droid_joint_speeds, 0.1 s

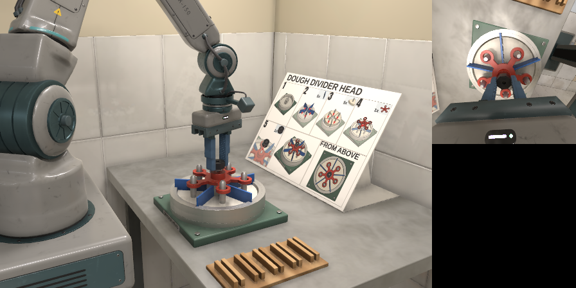R joints -48 27 -37 127 29 35 61, 437 110 944, 0 0 -100, -95 -31 0, 30. Torso joints 562. Base. Camera 23 -659 1257, 45 84 -30, 88 -47 0

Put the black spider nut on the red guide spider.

[-0.38, 0.18, -0.47, -0.01, 0.41, 0.16, 1.69, 1.00, 0.000, 0.000, 0.000, 0.00]
